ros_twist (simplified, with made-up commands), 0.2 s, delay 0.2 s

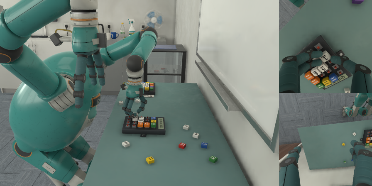R 312 -540 317, 0 0 -100, 0 100 0, 126, tips 0 -75 146, 12 74 147, -12 74 147. L 362 -86 40, 1 0 -100, 60 80 1, 18, tips 0 20 129, 12 -15 130, -12 -15 131. Base. Camera 494 -1075 512, -11 93 -35, 99 12 0

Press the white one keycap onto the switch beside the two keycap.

right_twist: {linear: {x: 0.000, y: 0.000, z: 0.000}, angular: {x: 0.00, y: 0.00, z: 0.00}}
right_gripper: {position: 0.126}
right_thumb: {thumb_x: 0.000, thumb_y: 0.000, thumb_z: 0.000}
right_index: {index_x: 0.000, index_y: 0.000, index_z: 0.000}
right_middle: {middle_x: 0.000, middle_y: 0.000, middle_z: 0.000}
left_twist: {linear: {x: 0.000, y: 0.000, z: 0.000}, angular: {x: 0.00, y: 0.00, z: 0.00}}
left_gripper: {position: 0.003}
left_thumb: {thumb_x: 0.000, thumb_y: 0.008, thumb_z: 0.005}
left_index: {index_x: 0.000, index_y: 0.000, index_z: 0.000}
left_middle: {middle_x: 0.000, middle_y: -0.006, middle_z: 0.001}
cmd_vel: {linear: {x: 0.000, y: 0.000}, angular: {z: 0.00}}
